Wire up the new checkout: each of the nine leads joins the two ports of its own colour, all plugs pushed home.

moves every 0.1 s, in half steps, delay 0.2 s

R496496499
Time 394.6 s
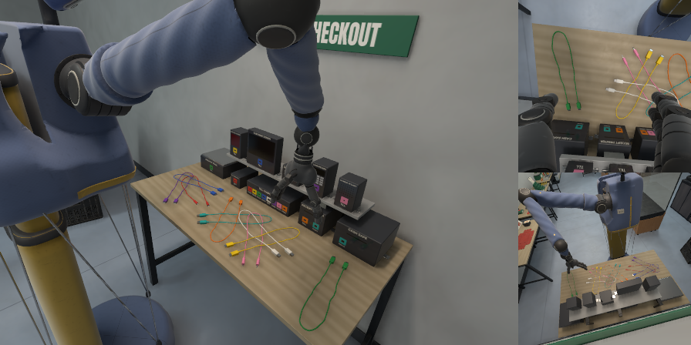C527 R542631448499600500425500566152t500408677i515590678m485590678e506487362

R498496501
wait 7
R494498502t500501500i500499500m500499500
R480498511t500509500i500491500m500491500
R464496525t500512500i500488500m500488500
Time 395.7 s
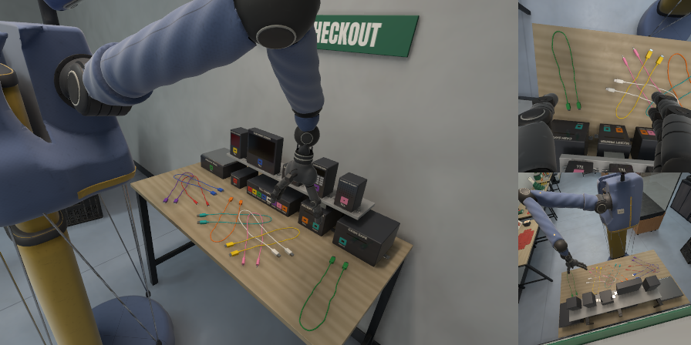C527 R542631448499600500425499566152t500408677i515590678m485590678e506488363

R448496539t500511499i500489499m500489499
R434498548t500509499i500490499m500490499
R429498551t500507500i500489500m500489500
R429498553t500506500i500488500m500488500e521494537
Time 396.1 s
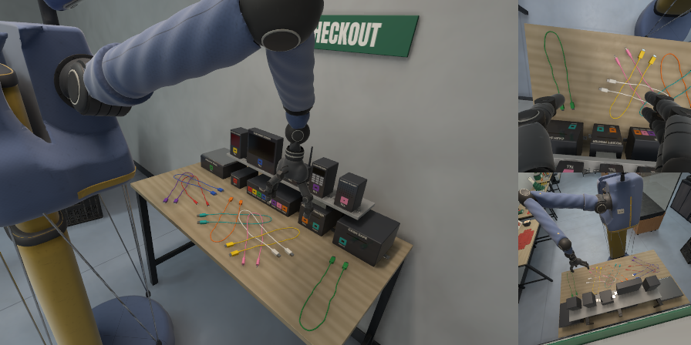C527 R532631455500600500425500566131t500422676i515576678m485576678e508489366

R429498553t500506500i500488500m500488500e522492541
R429496553t500507500i500488500m500488500e522492546
R427496554t500508500i500488500m500488500e522488552
R429498553t500508500i500488500m500488500e522484558
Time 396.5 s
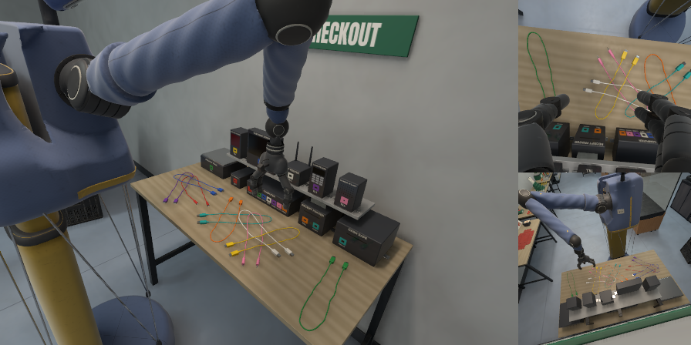C527 R517631467500600499425500566108t500430677i515561678m485561678e513485377

R432498550t500509500i500488499m500488499
R437496546t500509500i500488493m500488493
R449496538t500509500i500488488m500488488
R464496525t500509500i500487484m500487484
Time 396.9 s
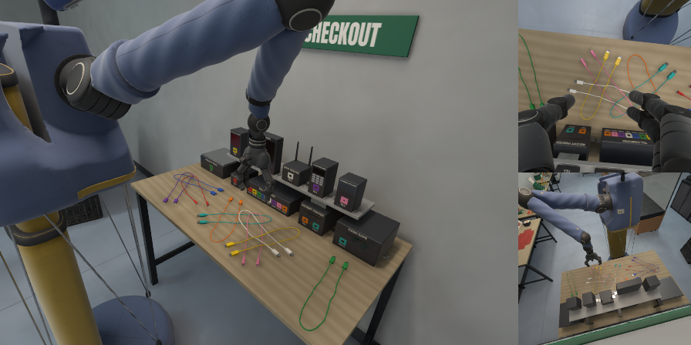C527 R502632477500600499425501566083t500440677i515546676m485546676e518479394

R480496511t500510498i500489488m500489488
R492498503t500512492i500496494m500496494
Rt500512487i500497498m500497498
Rt500512484
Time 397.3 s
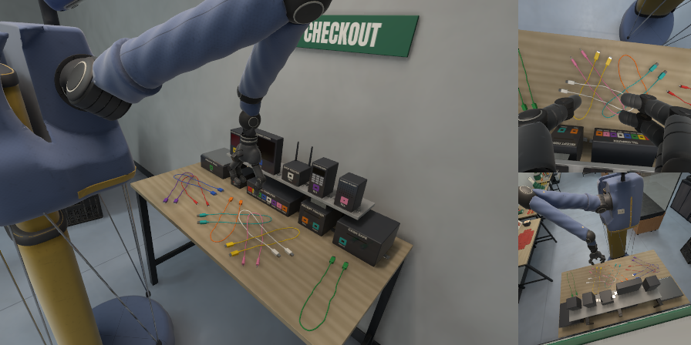C527 R498631481499600499425500566056t500453674i515532660m485532661e519478399

Rt500511491i500498499m500498499
R496496501t500509500i500492497m500492497
R494494502t500497503i500499500m500499500
R494494502t500499498i500501501m500501501
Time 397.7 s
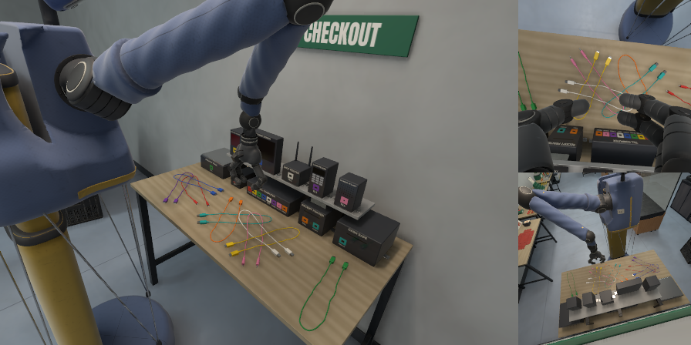C527 R498631481499600500425500566039t500468661i515529659m485529659e519478399

Rt500499496
R496496499t500499497i500501500m500501500
Rt500506497i500494497m500494497
Rt500502499i500501500m500501500
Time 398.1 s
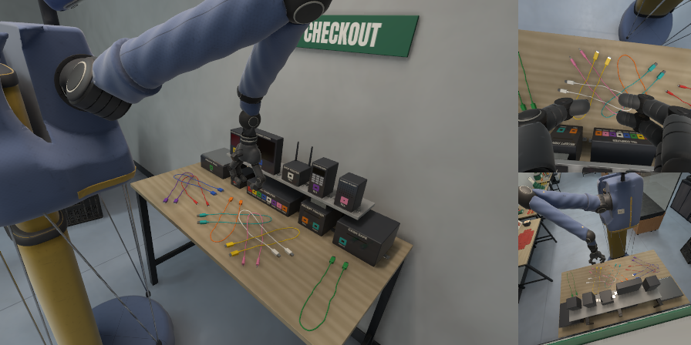C527 R497631481499600500425500566041t500466659i515530660m485530660e519478399

B498500500
B489500500
B475501500
B465502501
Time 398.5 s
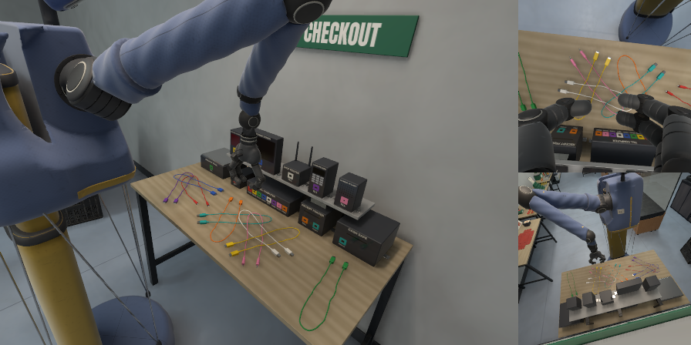C527 R497631480499600499425500566039t500469658i515530660m485530660e517477397

B464502501
B475501500
hold
hold
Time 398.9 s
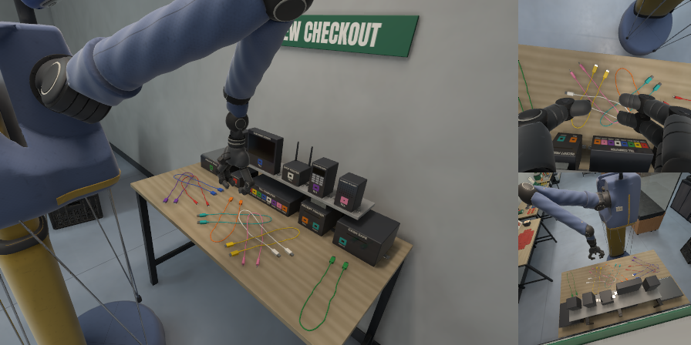C527 R485630469500600500425500566039t500469658i515531660m485531660e508477388

hold
hold
hold
hold
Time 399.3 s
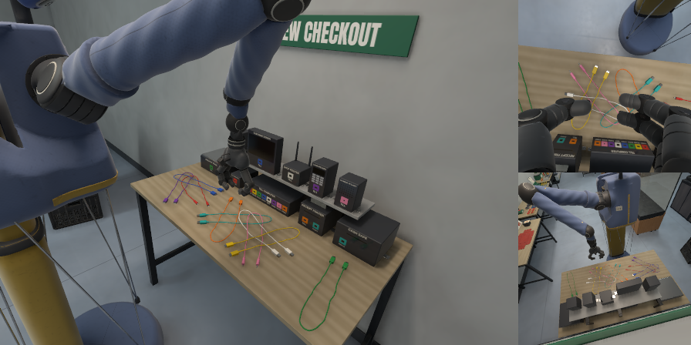C527 R488632471499600499425500566039t500469658i515531660m485531660e508478388

hold
hold
hold
R498498501
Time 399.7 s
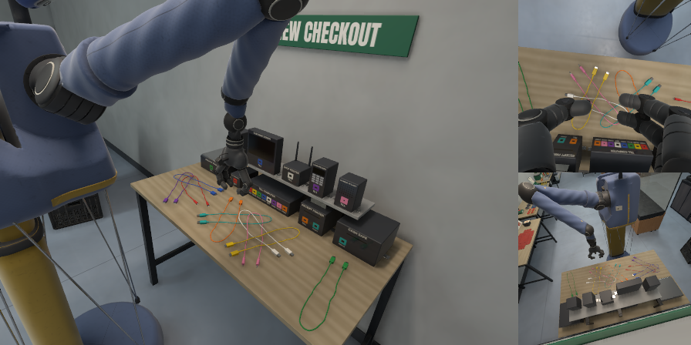C527 R486631469499600500425500566039t500469658i515531660m485531660e508477388

hold
R495496497
R497496497
R499496496
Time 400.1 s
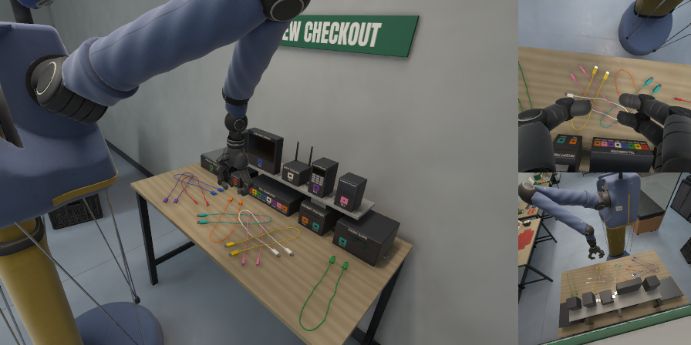C527 R486631470499600500425500566039t500469658i515531660m485531660e508478387

R501498496
R503498495
R502496493502500499500
R502496493
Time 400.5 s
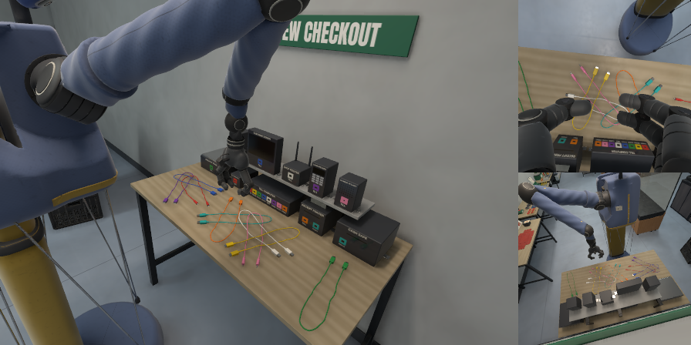C527 R487631468499600500425499566039t500469658i515531660m485531660e508478386

R501496491e495506479
R503498489e496504480
R503498489502498499500e493508473
R503496491e494514468
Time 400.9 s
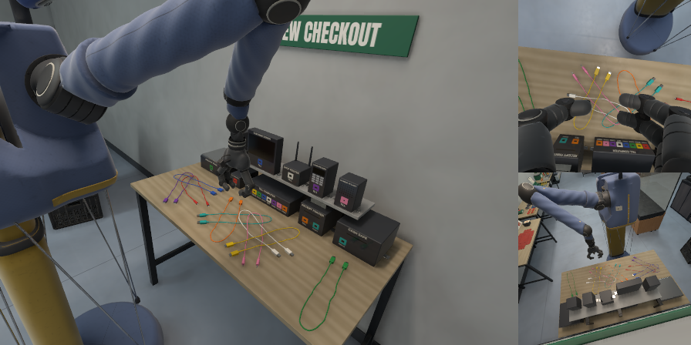C527 R488631466499600501425499566039t500469658i515531660m485531660e506479382

R504498486e496518468
R504498486502500499500e494516468
R504498486
R501500485
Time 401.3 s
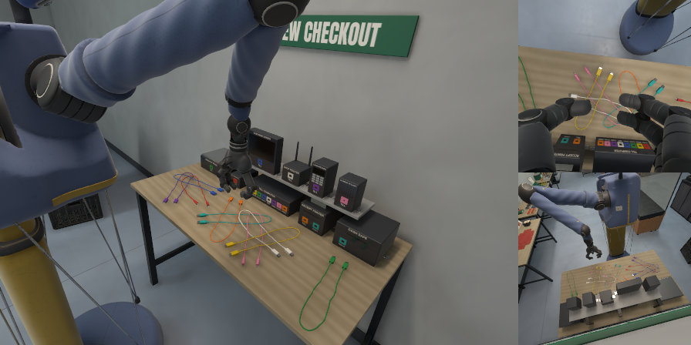C527 R490631464499600502424498565039t500468658i515531660m485531660e505481376

R502500487502498499500
R501500485
R503500484502498499500
R501502483502498499500
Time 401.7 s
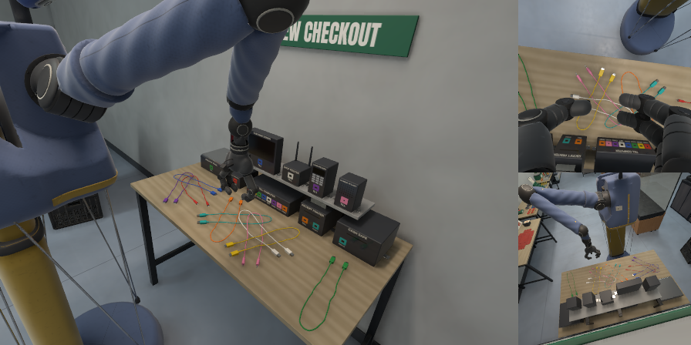C527 R491631461499600504424497565039t500468658i515531660m485531660e504483369

R499504485503498501500e489522461
R497504486503498501500
R498504488504498501500
R496506487504496501500
